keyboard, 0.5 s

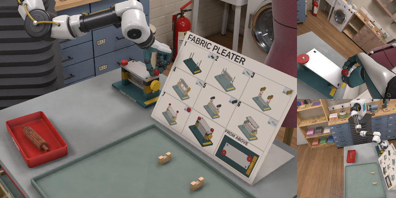R 21 675 1290, 0 100 0, 74 0 68, 17, tips 14 31 124, 24 62 125, 6 64 125, -10 40 60, -21 40 55. Base. Camera 786, 0 52 85, 100 0 0

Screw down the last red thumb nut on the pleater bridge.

> f1 w1 e52 x15 thumb 1 1 0 middle -1 -2 0 ring 0 1 -2 little 0 1 -3
